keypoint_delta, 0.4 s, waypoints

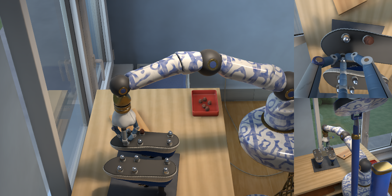R -141 1104 1207, 0 100 0, 86 0 -51, 13, tips 0 -15 146, 14 7 146, -12 8 146. Base. Camera 1278, -3 60 80, 100 6 0

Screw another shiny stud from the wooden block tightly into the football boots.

R500499500527500504474500498t500512493i485493491m515490490 B500500500
